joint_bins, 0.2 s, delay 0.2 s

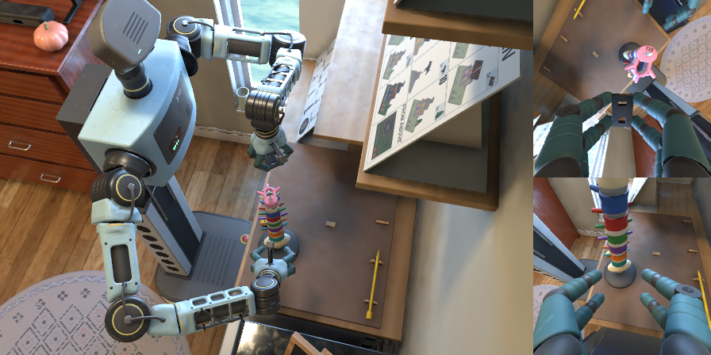R joints 40 68 -61 102 115 -64 5, 399 -195 1006, -12 70 -71, 99 17 0, 51, tips 18 -34 131, 19 33 131, -19 34 131, -19 -33 131. L joints 78 15 -67 111 85 -113 133, 356 0 1188, 1 1 -100, -77 -64 -1, 22, tips 19 20 130, 19 -19 131, -19 -19 131, -19 19 131. Torso joints 852. Base. Camera 589 -631 2257, -19 47 -87, 97 24 -8

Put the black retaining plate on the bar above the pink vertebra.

129 129 128 129 128 128 129 116 128 128 128 128 128 128 128 128 128 128 128 128 142 124 109 121 136 148 119 17 128 128 128 128 128 128 128 128 128 128 128 128 126 128 128 128
